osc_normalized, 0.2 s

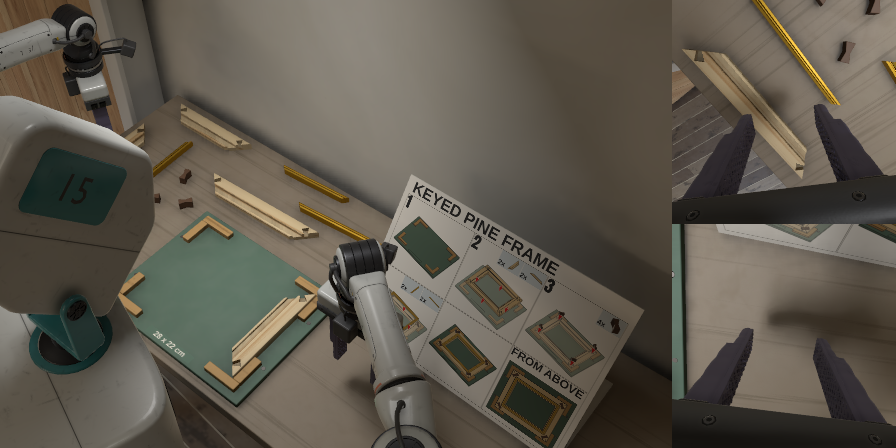R 450 -80 939, 0 0 -100, 32 -95 0, 64. L 305 619 972, 0 -1 -100, -17 -99 1, 64. Base. Camera 57 -652 2071, 35 56 -75, 84 -54 -1

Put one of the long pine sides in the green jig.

[0.000, 0.000, 0.000, 0.000, 0.000, 0.000, -0.01, 0.112, 0.205, -0.103, 0.001, -0.002, 0.399, 0.01, 0.000, 0.000, 0.000]
